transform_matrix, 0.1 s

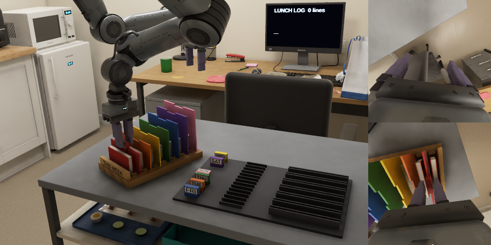R 142 -8 946, 0 0 -100, -96 -27 0, 24. L 555 350 1048, 0 0 -100, 0 100 0, 94. Base. Camera -128 -1056 1410, 38 85 -36, 91 -42 -4
right matrix: 0.274 -0.962 0.003 0.142 -0.962 -0.274 -0.002 -0.008 0.003 -0.003 -1.000 0.946; gripper: 0.024
left matrix: -1.000 0.000 0.000 0.555 0.000 1.000 0.000 0.350 0.000 0.000 -1.000 1.048; gripper: 0.094
base: 0.000 0.000 0.000

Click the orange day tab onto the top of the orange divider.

right matrix: 0.274 -0.962 0.004 0.142 -0.962 -0.274 -0.002 -0.008 0.003 -0.003 -1.000 0.952
